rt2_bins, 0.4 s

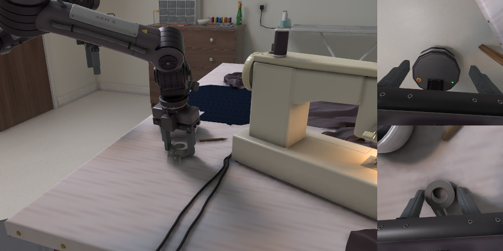R 577 -406 16, 13 10 -99, 60 -80 0, 60. L 443 -5 167, 0 0 -100, 0 -100 0, 110. Camera 266 -1131 393, 39 84 -37, 91 -42 0

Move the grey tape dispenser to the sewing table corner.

0 128 128 132 128 128 128 153 128 128 128 128 128 128 0
